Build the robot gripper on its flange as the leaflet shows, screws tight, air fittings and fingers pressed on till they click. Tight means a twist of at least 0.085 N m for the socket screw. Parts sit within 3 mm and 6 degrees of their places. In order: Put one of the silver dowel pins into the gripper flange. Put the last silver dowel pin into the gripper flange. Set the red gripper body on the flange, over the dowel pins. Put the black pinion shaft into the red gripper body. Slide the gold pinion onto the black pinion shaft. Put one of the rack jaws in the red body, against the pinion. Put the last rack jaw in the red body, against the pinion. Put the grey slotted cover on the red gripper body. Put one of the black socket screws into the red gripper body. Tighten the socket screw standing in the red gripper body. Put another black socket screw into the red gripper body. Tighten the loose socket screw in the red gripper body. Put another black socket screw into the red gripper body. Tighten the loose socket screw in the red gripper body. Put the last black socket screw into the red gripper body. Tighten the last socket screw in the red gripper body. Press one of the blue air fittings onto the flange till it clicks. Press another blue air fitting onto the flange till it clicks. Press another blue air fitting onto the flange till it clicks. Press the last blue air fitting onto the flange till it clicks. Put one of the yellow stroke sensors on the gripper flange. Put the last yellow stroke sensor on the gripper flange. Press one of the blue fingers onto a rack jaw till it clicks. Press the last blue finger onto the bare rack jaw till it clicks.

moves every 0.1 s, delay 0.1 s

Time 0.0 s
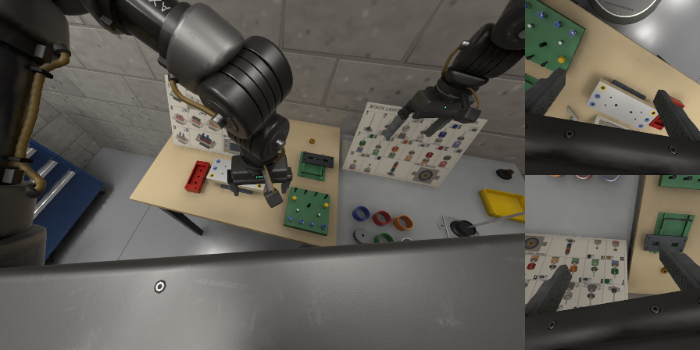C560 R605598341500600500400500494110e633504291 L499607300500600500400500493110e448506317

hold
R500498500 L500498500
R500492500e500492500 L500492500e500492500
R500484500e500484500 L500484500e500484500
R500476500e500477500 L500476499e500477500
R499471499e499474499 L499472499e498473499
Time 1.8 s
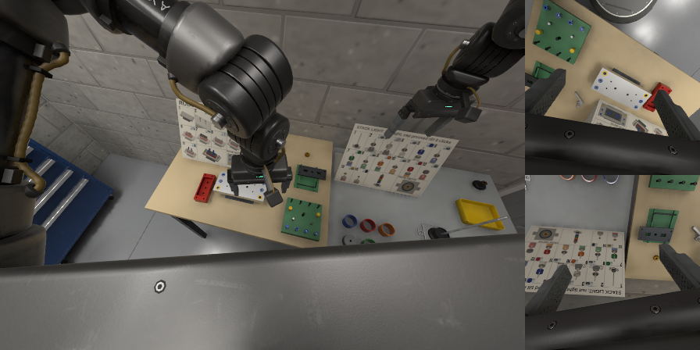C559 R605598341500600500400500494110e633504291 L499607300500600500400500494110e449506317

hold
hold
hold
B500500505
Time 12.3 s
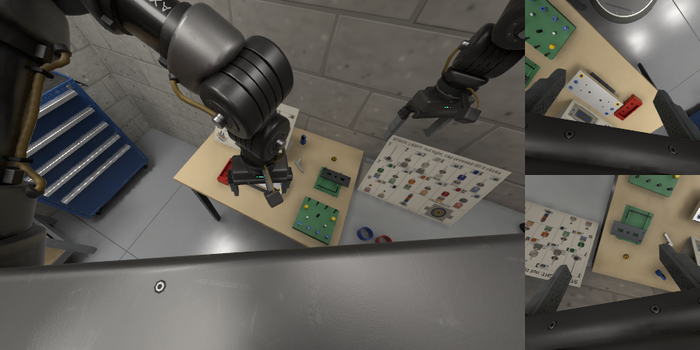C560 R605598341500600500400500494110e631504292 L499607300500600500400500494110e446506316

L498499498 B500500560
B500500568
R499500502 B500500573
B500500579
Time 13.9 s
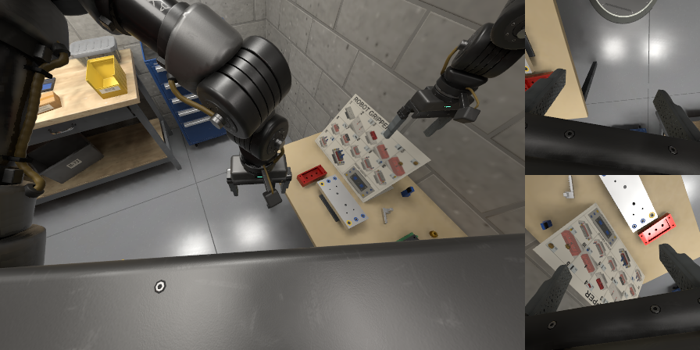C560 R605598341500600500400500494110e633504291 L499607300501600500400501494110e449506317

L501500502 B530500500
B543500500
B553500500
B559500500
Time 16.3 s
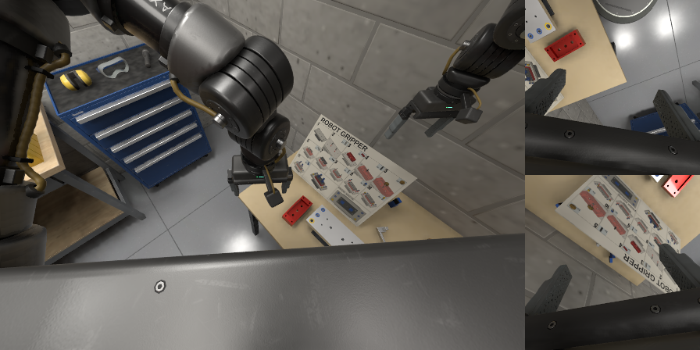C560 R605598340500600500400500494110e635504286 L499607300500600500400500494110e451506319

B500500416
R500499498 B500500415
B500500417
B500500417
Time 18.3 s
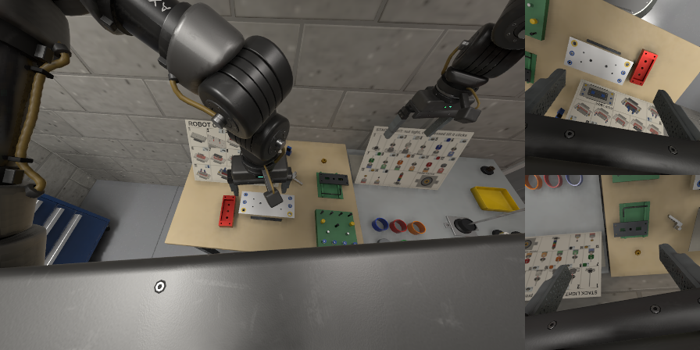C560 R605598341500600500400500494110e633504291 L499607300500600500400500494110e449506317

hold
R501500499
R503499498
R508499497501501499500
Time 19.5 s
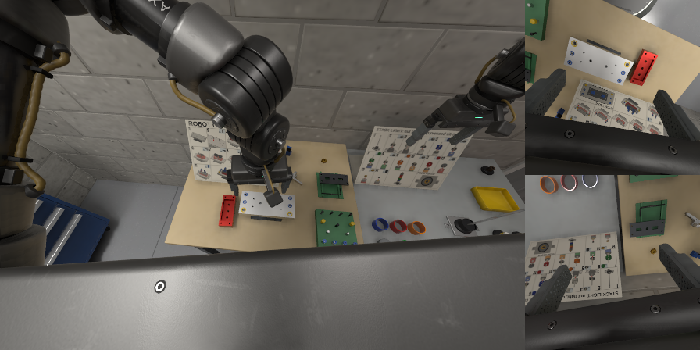C560 R622599332502600504400502500110e643506275 L499607300500600500400500494110e448506317

R525514473500502501500e518515471
R521518472501501502500e519518469
R516523471501500503500e519523469
R510527471500499504500e518527471
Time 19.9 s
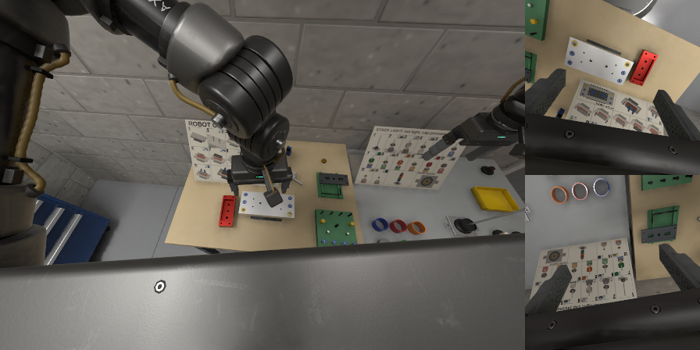C560 R631605321500600505400500502110e650514262 L499607300500600500400500494110e448506317

R503531472499498505500e516531475
R496534474499496506500e515535478
R488537476499494507500e514539482
R479538479500491507500e512541486
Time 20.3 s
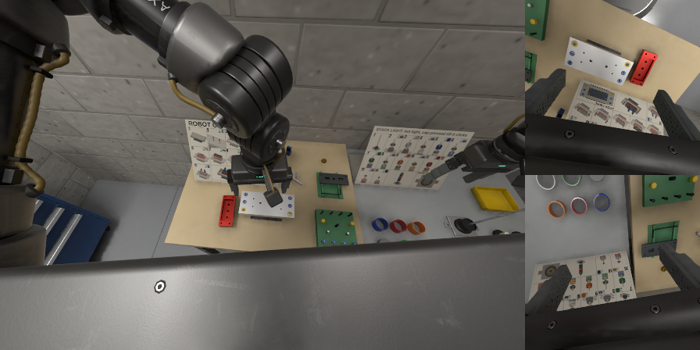C560 R632618311492600504400492498110e656527253 L499607300500600500400500494110e448506317

R472538483500489507500e510544492
R465537487500487508500e507546499
R459534490500485508500e504545507
R455531493501483507500e501542514
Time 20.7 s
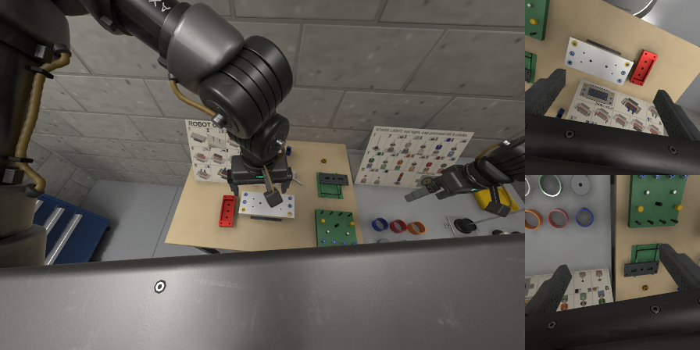C559 R620633304481598502403481482110e659545253 L499607300500600500400500494110e448506317

R453527496502481506500e498540519
R451524498502479506500e495538525
R452519499503477505500e492531530
R453515501504476503500e490524535
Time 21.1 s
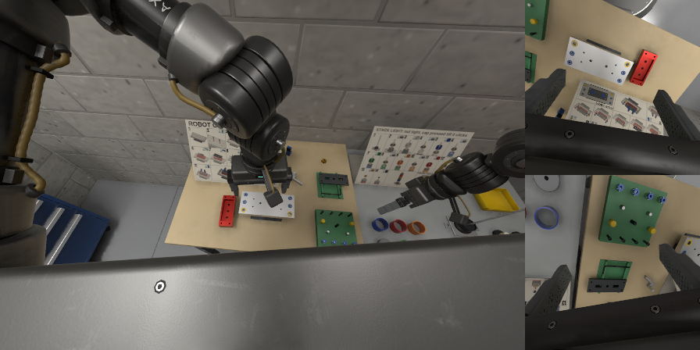C560 R602644303472596498414474457110e657560262 L499607300500600500400500494110e448506317

R457512501504475502500e488520537
R461508501504475501500e487513538
R466505501505475499500e485509539
R472502501505476498500e484503538
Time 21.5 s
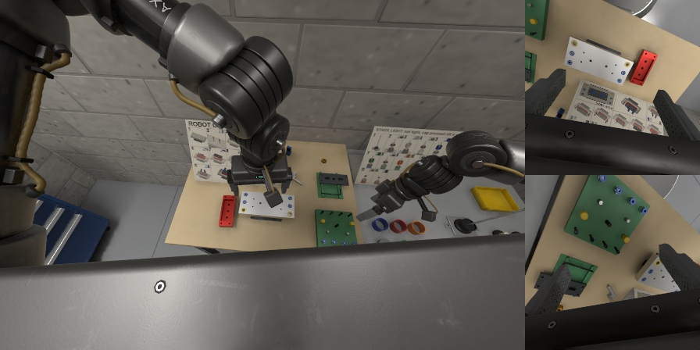C560 R585648303471596494434476429110e652565276 L499607300500600500400500494110e448506317

R478501502505476497500e483497538
R483500503505477496500e483494536
R489498503505478495500e482490534
R493497503505479494500e485485531
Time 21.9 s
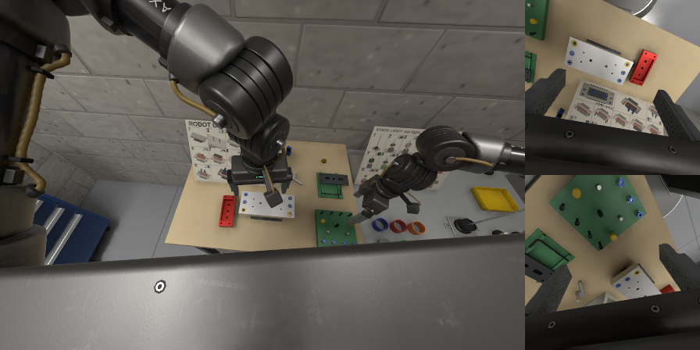C560 R577648304478597493459484410110e646564291 L499607300500600500400500494110e448506317

R497496504505480494500e485482528
R500495505505482493500e485482526
R503495505505485493500e487484521
R505495505504487493500e487484519
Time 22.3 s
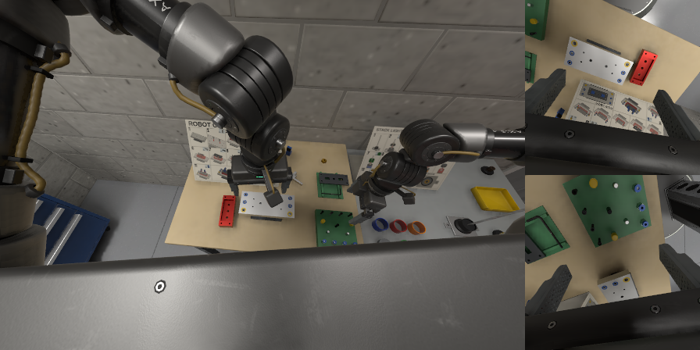C560 R576647306488599495484493402110e640557301 L499607300500600500400500494110e448506317

R506495504503488494500e490484515
R506495505503489495500e491485512
R506495504502492495500e492487511
R505496503502494496500e493490508
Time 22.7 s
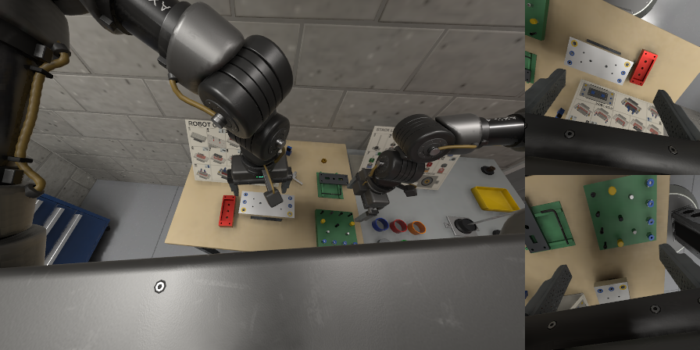C560 R579644308496600499499499400110e636550306 L499606300500600500400500494110e448505317

R503497502501496497500e494493507
R501499501
R501499501500499499500
hold
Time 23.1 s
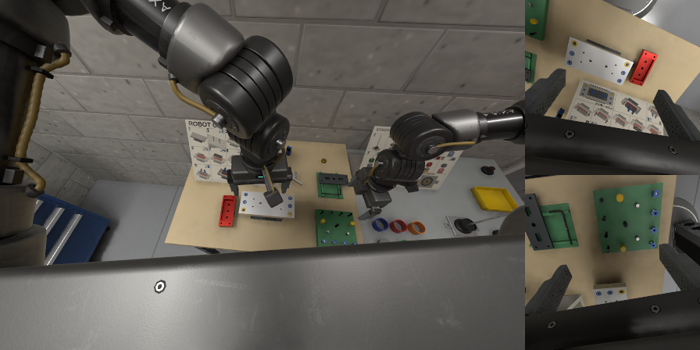C560 R580644308500600500504500400110e635549307 L499607300500600500400500494110e448506317

hold
hold
R497508497500496500460 L494504501500496500500
R494518493500491500460 L486510502500490500500
R490535487500483500460 L472519504500481500500
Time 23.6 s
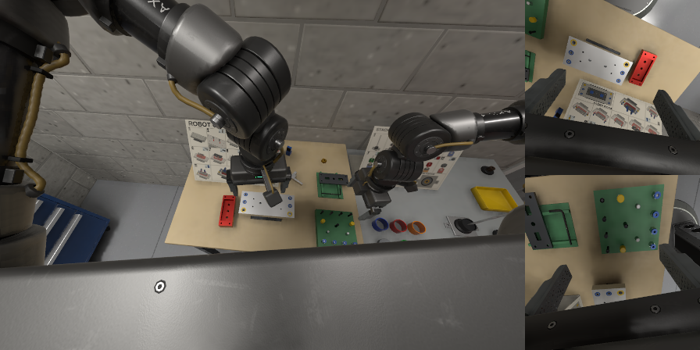C559 R579647308500600500509500400110e633552309 L497608301500600500401500488110e446507318

R486548483500477500500 L461527506500473500500
R483558480500472501460e483549508 L453533507500467500500
R483560479501471501460e481551504 L450536507500465500500
R485554480501473500460 L449536507500464500500
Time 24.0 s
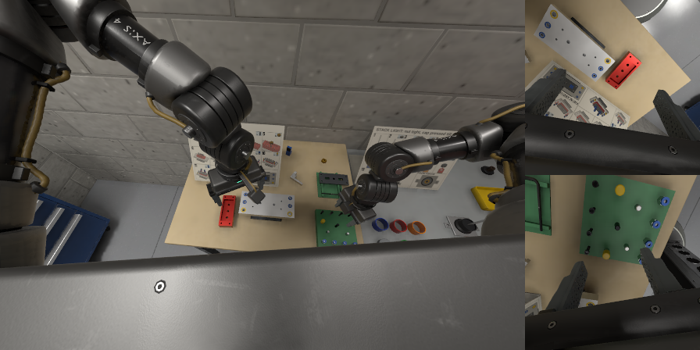C560 R574665301500600499539499408060e628564311 L483619303500600500411500454110e437514322

R488546482501477500469 L449536507500464500500e453531506
R491533487500483501500 L449536507500463500500
R494521492500490501500 L449536507500463501500
R496510496 L449536507500464501500
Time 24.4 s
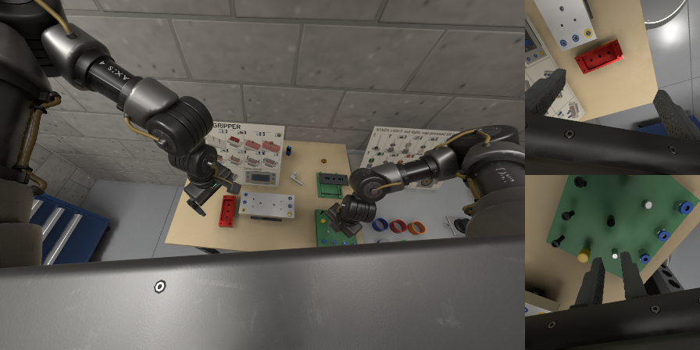C560 R569682295500600500564500423022e622582311 L460635306500600500449500414110e414531325

R499503498501498500500 L449536507501464500500e441540487
L449536507501464500500e439542481
R500499500500500500500 L449536507500464500500e438543474
L449536508500464500500e441541467
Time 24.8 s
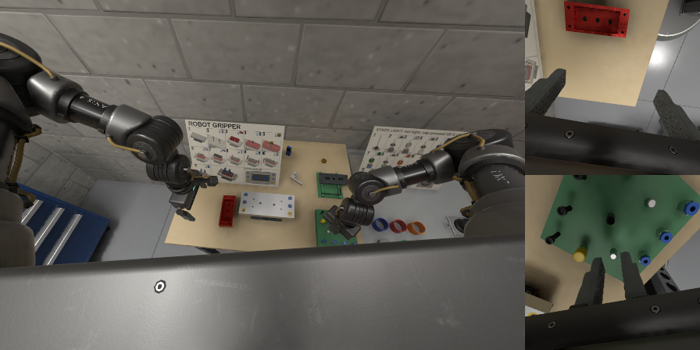C560 R569683294500600500565501424022e622583311 L443648309500600500491500400110e396542320

L451535507500465500500e447535465
L457530506501469501500e461523471
L464525505501474501500
L476518503501482500500
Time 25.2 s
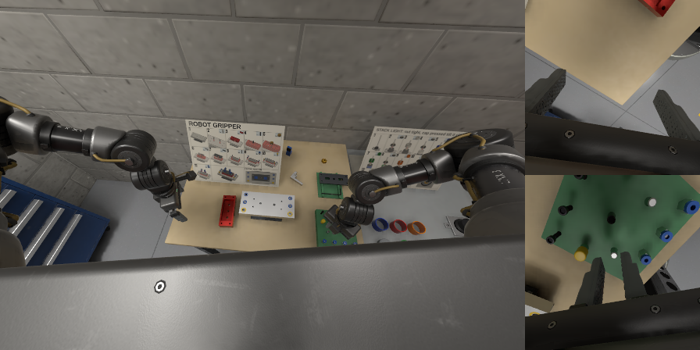C560 R569683295500600500565500424022e623583311 L423662311500600500539500408110e374557306

L485511502500489500500
L493505501500495500500
hold
hold
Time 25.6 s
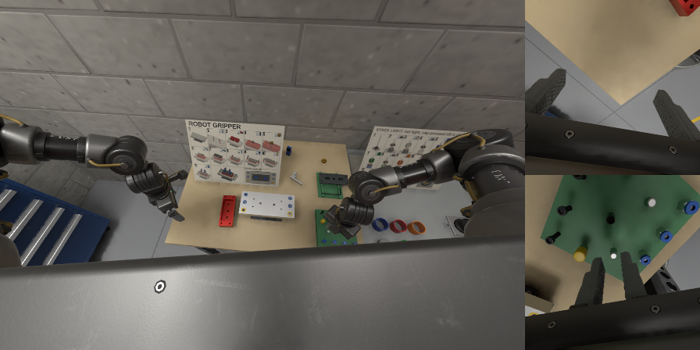C560 R569683295500600500565500424022e622583311 L419665312500600500549500413110e370559303

hold
hold
hold
L501499500
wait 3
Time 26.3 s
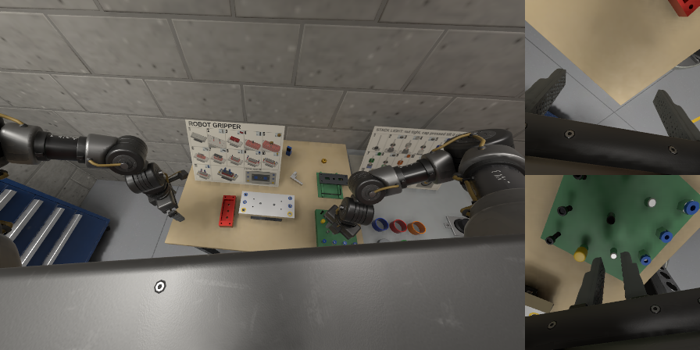C560 R569683295500600500565500424022e622583311 L419665312500600500548500412110e370559303

R498504498500501500500
R497509497
R498516497500501500500
R499518499
R500517499
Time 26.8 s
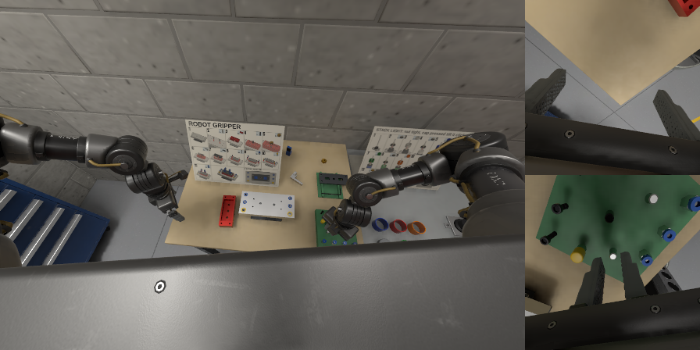C560 R569687294500600500564500423022e621587310 L419665312500600500548500412110e370559303

R500512500
L500500500
hold
hold
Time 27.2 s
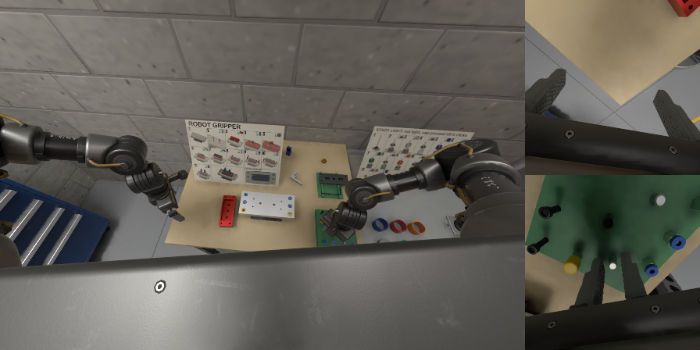C560 R568692294500600500564500423022e621589309 L419665312500600500548500412110e370559303

R500500499500500500478
hold
hold
R500500500
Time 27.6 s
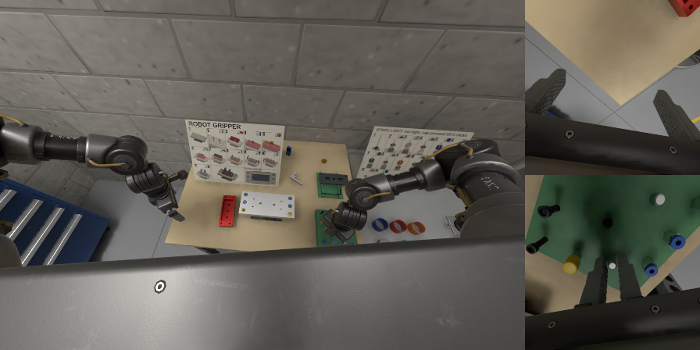C560 R568692294500600500564500423009e621589309 L419665312500600500548500412110e370559303

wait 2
R500499500
R500492500
R500485500
R499477501
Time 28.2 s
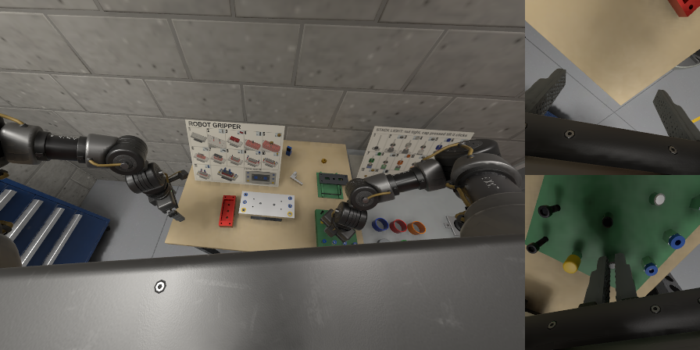C560 R568690293500600500564500423008e621587309 L419665312500600500548500412110e370559303

R495475503500498499500e494484515
R482479509500493499500e477487525
R468485516500487499500e461492532
R455489523500482500500e448494534
